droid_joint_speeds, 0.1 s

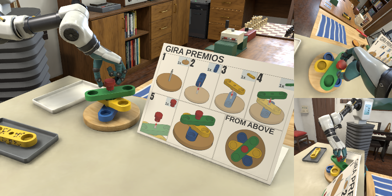R joints 26 51 72 69 -73 -39, 493 -545 138, -1 0 -100, 92 39 -1, 44, tips 15 17 125, 24 76 126, 6 76 125, -10 41 65, -21 39 58. Torso joints 378. Base. Camera 531 -1498 544, 8 89 -44, 100 -10 0

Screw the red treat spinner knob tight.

[0.18, -0.05, -0.20, 0.02, -0.19, -0.50, 0.73, 0.000, 0.030, 0.000, 0.000, 0.000, 0.000, 0.000, -0.040, 0.000, 0.000, 0.000, 0.000, 0.000, 0.000, 0.000, 0.000, 0.000, 0.000, 0.00]
